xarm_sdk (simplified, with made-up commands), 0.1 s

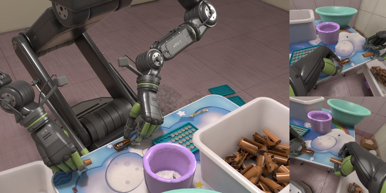R 317 -318 16, 11 41 -91, 97 -25 1, 18, tips 17 24 106, 17 70 108, 6 44 74, -10 40 66, -21 39 59. L 342 -171 14, -13 -59 -80, -98 22 0, 6, tips 16 -32 124, 16 -61 125, 7 -44 69, -10 -41 61, -21 -40 55. Camera 827 -602 624, -57 57 -59, 71 71 0
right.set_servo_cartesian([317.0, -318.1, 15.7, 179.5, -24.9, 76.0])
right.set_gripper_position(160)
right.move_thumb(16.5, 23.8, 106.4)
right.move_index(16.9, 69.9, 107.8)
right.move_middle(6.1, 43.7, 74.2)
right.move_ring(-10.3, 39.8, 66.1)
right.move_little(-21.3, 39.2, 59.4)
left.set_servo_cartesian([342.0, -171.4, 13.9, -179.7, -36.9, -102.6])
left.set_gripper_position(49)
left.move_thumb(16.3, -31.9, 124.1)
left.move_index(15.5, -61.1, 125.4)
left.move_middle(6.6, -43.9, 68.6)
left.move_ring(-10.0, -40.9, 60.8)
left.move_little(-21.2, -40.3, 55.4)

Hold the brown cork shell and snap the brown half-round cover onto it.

right.set_servo_cartesian([316.7, -318.7, 11.9, 179.5, -24.8, 75.9])
right.set_gripper_position(156)
right.move_thumb(16.3, 23.6, 106.4)
right.move_index(17.6, 67.2, 107.7)
right.move_middle(6.1, 43.1, 74.4)
right.move_ring(-10.3, 39.8, 66.7)
right.move_little(-20.9, 39.4, 59.4)
left.set_servo_cartesian([341.9, -170.8, 12.6, -179.8, -36.8, -102.5])
left.set_gripper_position(0)
left.move_thumb(15.5, -35.2, 123.3)
left.move_index(16.5, -56.7, 124.3)
left.move_middle(6.4, -44.1, 67.9)
left.move_ring(-10.1, -40.9, 60.7)
left.move_little(-20.7, -40.4, 55.6)
